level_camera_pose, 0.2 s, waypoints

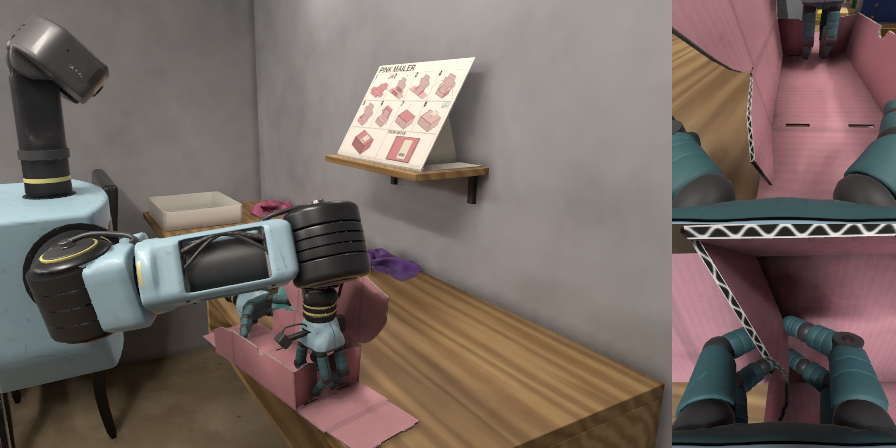R -29 514 875, 1 100 0, -63 1 78, 0, tips 18 -8 128, 19 6 128, -19 6 128, -19 -8 128. L -121 490 1067, 67 27 -69, -73 7 -68, 112, tips 18 91 116, 19 -100 107, -19 -90 116, -19 100 107. Base. Camera 528, 0 24 97, 100 0 0
R493628469501600500437501578000t500500500i500500500m500500500r500500500 L470623517567527431427507432112t500500500i500500500m500500500r500500500 B500500500

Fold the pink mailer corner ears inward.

R493632469500600500437501577000t500511496i500484492m500484492r500517491 L462621525572528436431511428112t500503498i500504505m500496496r500496505
